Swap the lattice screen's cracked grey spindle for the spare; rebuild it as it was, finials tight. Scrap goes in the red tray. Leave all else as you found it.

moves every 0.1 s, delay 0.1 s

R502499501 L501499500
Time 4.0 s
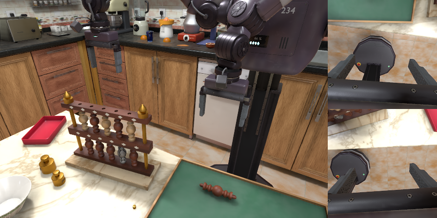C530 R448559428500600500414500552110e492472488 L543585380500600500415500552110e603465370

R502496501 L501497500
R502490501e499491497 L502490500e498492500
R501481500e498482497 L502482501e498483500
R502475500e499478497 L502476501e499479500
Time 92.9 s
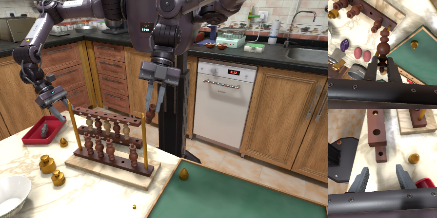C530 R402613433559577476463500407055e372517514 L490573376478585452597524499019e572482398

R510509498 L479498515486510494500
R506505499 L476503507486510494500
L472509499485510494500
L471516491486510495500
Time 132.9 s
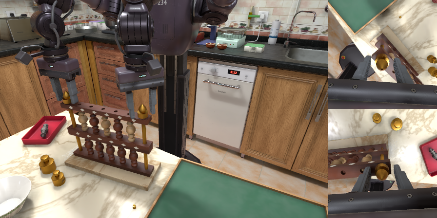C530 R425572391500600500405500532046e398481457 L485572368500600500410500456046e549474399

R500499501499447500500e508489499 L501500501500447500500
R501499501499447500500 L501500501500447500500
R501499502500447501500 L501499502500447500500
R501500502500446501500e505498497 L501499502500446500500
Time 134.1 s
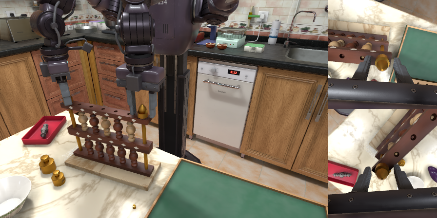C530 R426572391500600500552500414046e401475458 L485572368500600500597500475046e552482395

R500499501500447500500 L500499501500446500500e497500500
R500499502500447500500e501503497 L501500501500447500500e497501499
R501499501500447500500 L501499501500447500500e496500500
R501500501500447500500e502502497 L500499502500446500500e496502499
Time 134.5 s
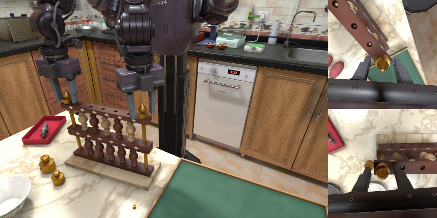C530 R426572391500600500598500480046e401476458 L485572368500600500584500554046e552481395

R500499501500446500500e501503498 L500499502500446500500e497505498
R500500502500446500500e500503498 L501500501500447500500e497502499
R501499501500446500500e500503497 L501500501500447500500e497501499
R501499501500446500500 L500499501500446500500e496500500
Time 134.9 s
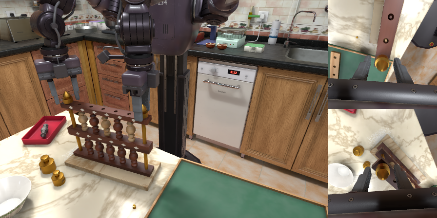C530 R426572391500600500581500558046e401476458 L485572368500600500518500598046e552482395

R500499501500446500500e502501498 L501499501500446500500e496502499
R500499502500447500500 L501499501500447500500e496502499
R500500501500447500500e505496498 L501500502500446500500
R501499501500448500500 L500499502500447500500
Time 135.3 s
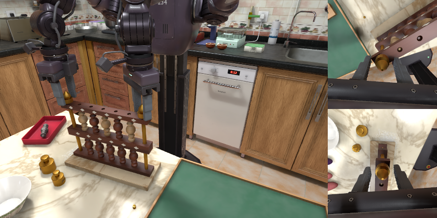C530 R426572391500600500513500599046e401475458 L485572368500600500440500580046e552482395

R501499501500455500500 L500499501500455500500e497503499
R500499501500464500500 L501500501500465500500e495496502
R500499501499479500500 L501499501500480500500
L500499502500493500500
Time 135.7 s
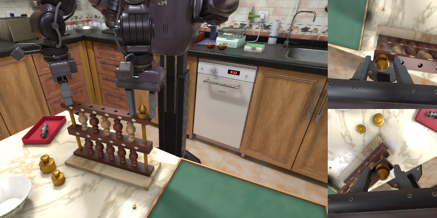C530 R426572391500600500447500585046e404472458 L485572368500600500403500523046e552483394

hold
hold
R500500502500500500460 L501500501500501500460
R500499502500500500460 L501499501500500500460
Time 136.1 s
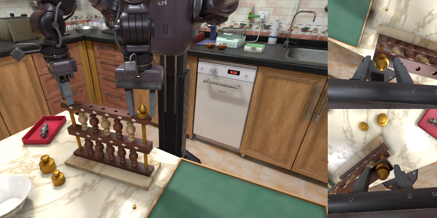C530 R426572391500600499442501581046e404471459 L485572368500600500401500517046e552483394

R501499501500500500460 L501499501500500500460
R501499501
hold
R500499501500500501467 L500499501500500500461
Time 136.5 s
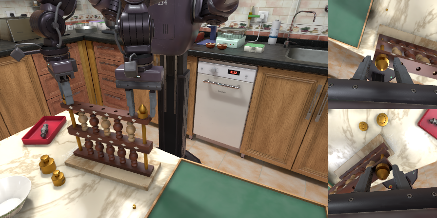C530 R426572391500600500442500581033e404471459 L485572368500600500402500517039e552483394

hold
hold
R500499501500503500500 L500499502500502500500
R500499501500515500500 L500499502500515500500
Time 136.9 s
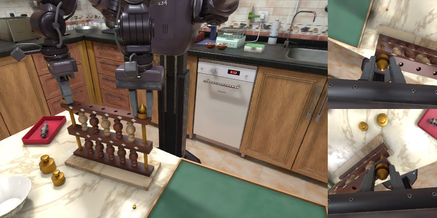C530 R426572391500600500441500581027e404471459 L485572368500600500402500517027e552483394

R500499501500529500500 L500500502500530500500
R500499501500542500500 L500500502500542500500e495491503
R500500501500550500500 L500500502500549500500
R500500501500553500500 L500500502500553500500
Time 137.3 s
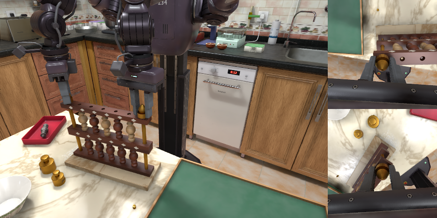C530 R426572391500600500479500598027e402474458 L485572368500600500417500555027e551480395

R500500501500553500500 L500500502500554500500e493489506
R500500501500554500500 L500500502500554500500
R500500501500554500500 L500500502500553500500e496497502
R500500501500554500500 L500500502500553500500e498503498
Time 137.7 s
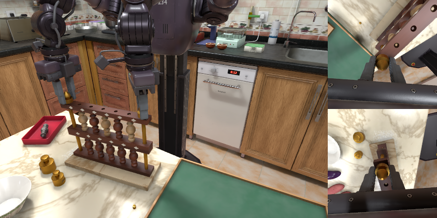C530 R426572391499600500557500582027e398480457 L485572368500600500483500599027e550475398

R500500501499553500500e499505498 L500500502500553500500
R500500501499553500500e501501498 L500500502500554500500e497503499
R500500501499553500500e502500498 L500500502500554500500
R500500501499554500500e501501498 L500500501500553500500e497503498
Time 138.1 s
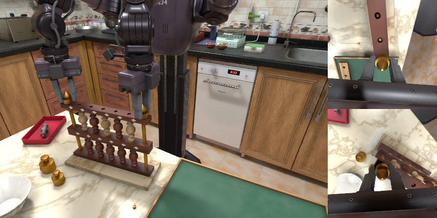C530 R426572391500600500599500514027e397482457 L485572368500600500561500579027e550475398

R500500501499554500500e502500498 L500500501500553500500e497504498
R500500501499553500500e501501499 L500500501500554500500e497504498
R500500501499553500500e500504498 L500500501500553500500e497504498
R500500501499554500500e501502498 L500500501500553500500e496502499
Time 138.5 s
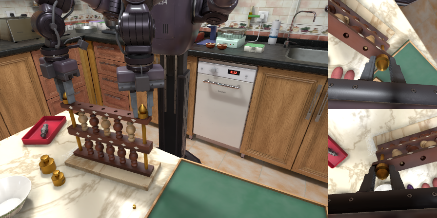C530 R426572391500600500578500437027e397482457 L485572368500600500600500509027e550475398

R500500501499554500500e501502498 L500500501500554500500e496501499
R500500501499553500500e501500498 L500500501500554500500e495501499
R500500501499553500500e501501498 L500500501500553500500e497503498
R500500501499554500500e502501498 L500500501500553500500e496503499
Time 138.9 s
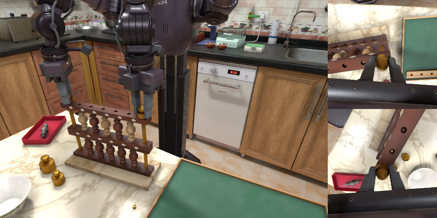C530 R426572391500600500506500400027e397482457 L485572368500600500574500433027e550475398

R500500501499554500500e501502498 L500500501500554500500e496502499
R500500501499553500500e502500498 L500500501500554500500e496500500
R500500501499554500500 L500500501499554500500e496501500
R500500501500554500500e502502498 L500500501499553500500e497503498
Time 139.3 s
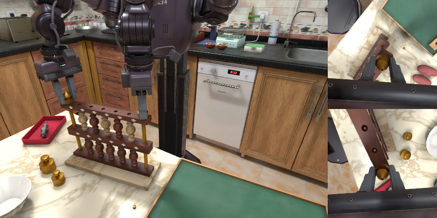C530 R426572391500600500431500428027e397482457 L485572368500600500501500400027e550475398

R500500501500554500500 L500500501499553500500e497501499
R500500501500553500500e502500498 L500500501499554500500
R500500501500552500500 L500500501499553500500
R500500501500546500500e500505497 L500500501500546500500
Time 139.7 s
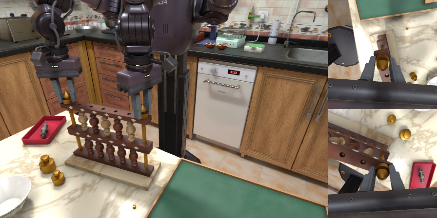C530 R426572391500600500400500501027e397482457 L485572368500600500428500431027e549474398

R500500501500536500500 L500500501500536500500
R500500501500520500500 L500500501500520500500
R500500501500507500500
L500500501500501500500
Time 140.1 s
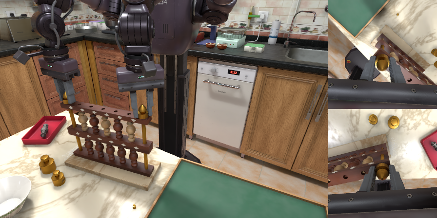C530 R426572391500600500415500552027e396484457 L485572368500600500403500477027e547470401

hold
R500500501500500500519 L500500501500500500519
hold
hold
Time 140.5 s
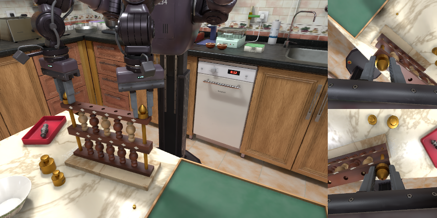C530 R426572391500600500415500553027e396484457 L485572368500600500402500478027e547470401

hold
hold
hold
R501498502500497500500 L501499502499497500500
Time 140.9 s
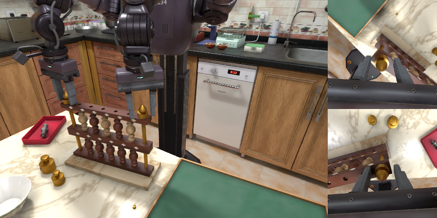C530 R425573391500600500415500553046e396484457 L485572368500600500402501478046e547471401

R501499502500485500500 L501499502499485500500
R501499501500471501500 L501499501500471501500
R501499500500458501500e507492498 L501500501500459501500
R501500501500450500500 L501500501500450500500
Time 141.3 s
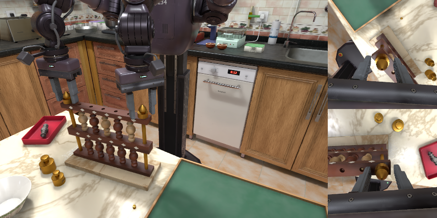C530 R425572391500600500403500524046e397483457 L485572368500600500414500449046e548472400

R501499501500447500500e508489499 L501499501500447500500
R500499501500446500500 L500499501500446500500
R501499501500447500500 L500499501500447500500
R501500501500447500500 L500500501500447500500
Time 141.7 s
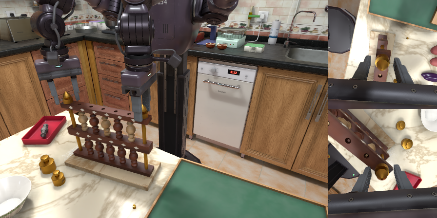C530 R426572391500600500416500446046e399478458 L485572368500600500478500402046e551477396

R500500502500447500500 L501500501500447500500
R500499502500447500500e501502498 L501499501500447500500e500508497
R501499501500446500500 L500499501500446500500e497501500
R500500501500446500500e501502497 L500499502500446500500e497501500
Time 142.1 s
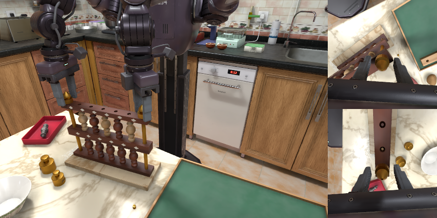C530 R426572391500600500482500402046e401476458 L485572368500600500556500417046e552482394

R500499501499446500500e500503498 L501499502499447500500e497500500
R500499502500447500500e500503498 L501500501499447500500e497501499
R501499501500447500500 L500499501500446500500e496500500
R501500501500447500500e502501497 L500499501500446500500e496501499
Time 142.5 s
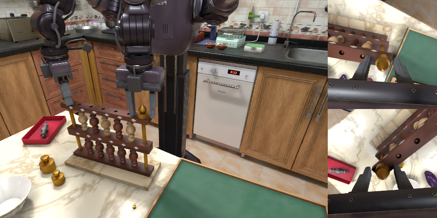C530 R426572391500600500560500420046e400476458 L485572368500600500599500485046e552482394

R500499502499446501500e499504497 L501499501500447500500e497501500
R500499501499447500500 L501500501500447500500e497502499
R501499501500447500500e501503497 L500500502500446500500e497500500
R500499501500446501500 L501499502500446500500e497501500
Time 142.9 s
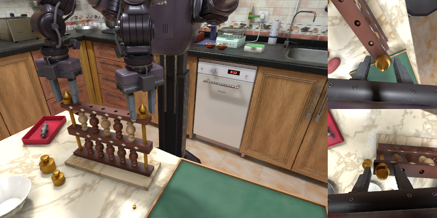C530 R426572391500600500599500490046e401475458 L485572368500600500578500562046e552482394

R500500501500446500500e501503497 L501499501500447500500e497501500
R501499501500447500500e501503497 L500499501500447500500
R500500502500447500500e501503497 L500499501500446500500e497501499
R500499501500446500500 L501500501500446500500e497501499
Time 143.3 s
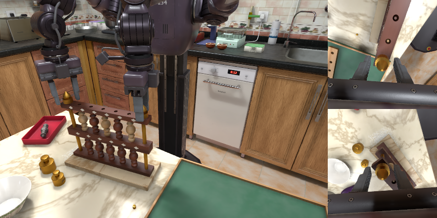C530 R426572391500600500575500566046e401476458 L485572368500600500507500600046e552482394

R500499501500446500500e503501497 L500499501500447500500e497499500
R501499502500446501500e500505497 L501500502500446500500e497502499
R501500502500447500500 L501499502500447500500e497500500
R500499501500448500500e506496498 L501499501500448500500
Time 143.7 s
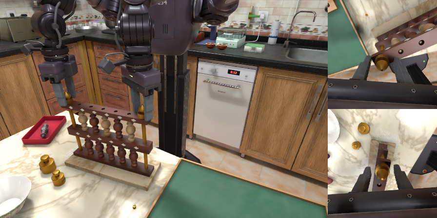C530 R426572391500600500502500600046e401476458 L485572368500600500432500573046e552482394

R500499501500455500500 L500499501500454500500
R501499501500464500500 L501500501500464500500e498507497
R501499501500479501500 L501500501500480500500
hold
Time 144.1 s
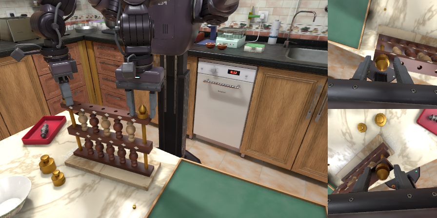C530 R426572391500600500444500583046e403473458 L485572368500600500402500520046e552484394

L500499501500499500500
L500499501
hold
R500500501500500500460 L501499501500500500460
R500500501500500500460 L501499501500500500460
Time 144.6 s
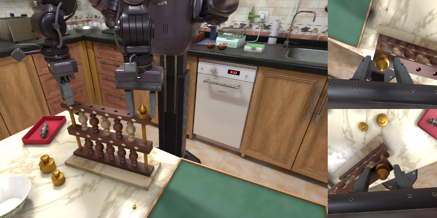C530 R426572391499600500442500581046e403473458 L485572368500600500401500517046e552484394

R500499502500500500460 L501499501499500500460
R500499502500500500460 L500499501499500500460
R501499501500500500473 L500499502
hold
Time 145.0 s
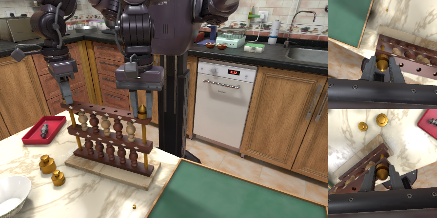C530 R426572391499600500442500581025e403473458 L485572368500600500401500517026e552484394

R501499501500502500500 L500499502500503500500
R501499501500514500500 L500499502500514500500
R501499501500528500500 L500499502500527500500
R501499501500539500500 L500500502500539500500e495492503
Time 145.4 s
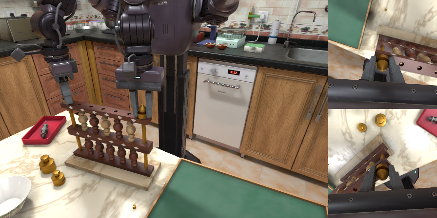C530 R426572391499600500449500586025e403473458 L485572368500600500403500526025e552484394

R501499501499546499500 L500500502500547500500
R501499501499549499500 L500500502500550500500
R501499501499550500500 L500500502500550500500e493490505
R501499501499550500500 L500500502500550500500
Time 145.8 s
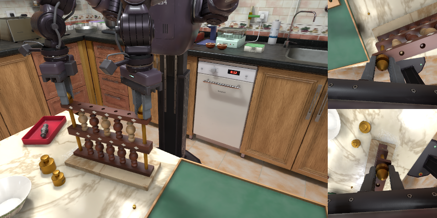C530 R426572391500600500513500599025e400478458 L485572368500600500441500580025e551480395

R501499501499550500500 L500500502500550500500
R501499501499550500500 L500500501500550500500e494497501
R501499501499550500500e501501498 L500500501500550500500
R501499501499550500500 L500500501500550500500e496502499
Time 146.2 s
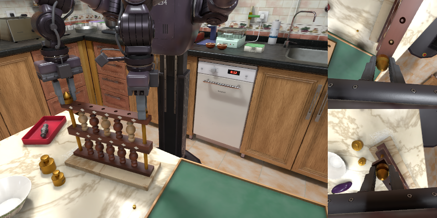C530 R426572391500600501579500562025e397483457 L485572368500600500513500599025e550476397

R501499500499550500500e501502498 L500500501500550500500
R500500500499550500500e501500498 L500500501500549500500e497504498
R500500500499549500500e503498498 L500500501500549500500
R500500500499550500500e502500499 L500500501500550500500e496503498
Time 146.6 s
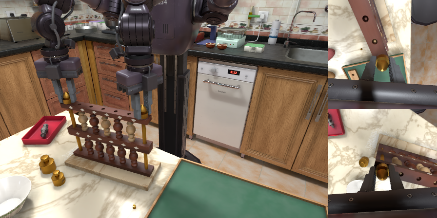C530 R426572391500600501599500490025e397482457 L485572368500600500578500563025e550475398

R500500500499550501500 L500500501500550500500
R500500501499550501500e501502498 L500500501500550500500e497503499
R500500501499550500500 L500500501500550500500e498506497
R500500501499550500500e502499498 L500500501500550500500
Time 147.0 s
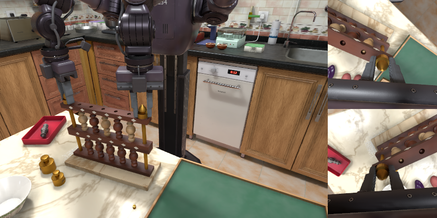C530 R426573391500600500565500424025e397483457 L485572368500600500600500491025e550475398

R500500501500550500500 L500500501500550500500e497502499
R500500501500550501500e502501497 L500500501500550500500e497504498
R500500501500549500500e502500498 L500500501499549500500e497503499
R500500501500543500500 L500500501499543500500e497502499
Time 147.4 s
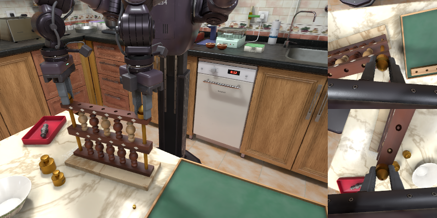C530 R426573391500600500494500400025e397483457 L485572368500600500566500425025e550476398

R500500501500534500500e503498498 L500500501500534500500
R500500501500520500500 L500500501500520500500
hold
hold
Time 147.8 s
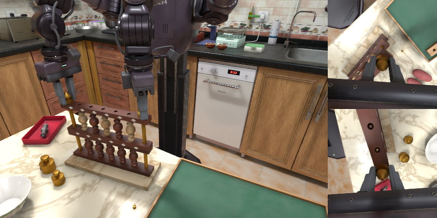C530 R426573391500600500448500415025e397482457 L485572368500600500523500403025e549475398

R500500501500516500500 L500500502500515500500e499504498
R500500501500532500500 L500500502500530500500e499505498
R500500501500543500500e502501498 L500500502500540500500
R500500501500548500500 L500500502500545500500e497501499
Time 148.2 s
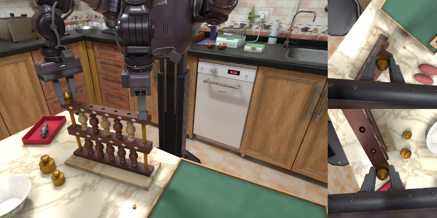C530 R426573391500600500429500429025e397483457 L485572368500600500501500400025e550476398

R500500501500545500500e502501497 L500500502500542500500
R500500501500537500500e503498498 L500500502500536500500e497501500
R500500501500522500500 L500500503500524500500
R500499500499509500500
